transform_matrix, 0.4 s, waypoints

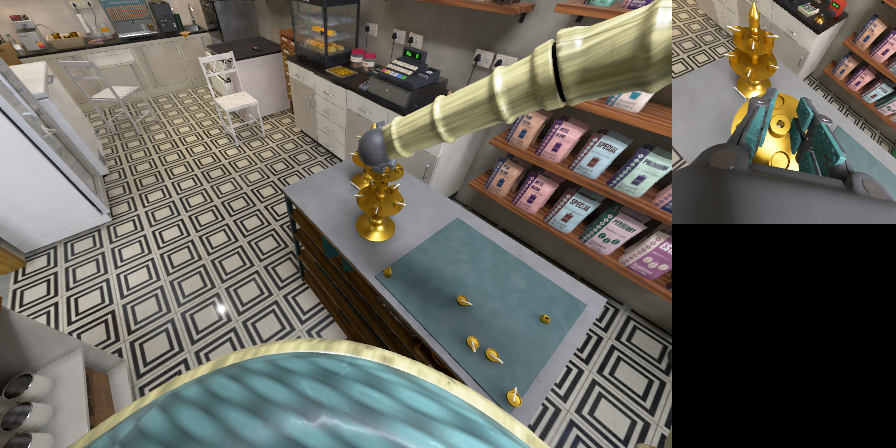R 823 148 1184, 79 1 -61, 1 -100 0, 28. Base. Camera 124 30 1642, 62 26 -74, 39 -92 0
matrix: 0.614 0.012 0.789 0.823 0.006 -1.000 0.010 0.148 0.789 -0.001 -0.614 1.184; gripper: 0.028
base: 0.000 0.000 0.000

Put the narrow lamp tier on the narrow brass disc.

matrix: 0.613 0.012 0.790 0.824 0.006 -1.000 0.010 0.148 0.790 -0.001 -0.613 1.162; gripper: 0.000
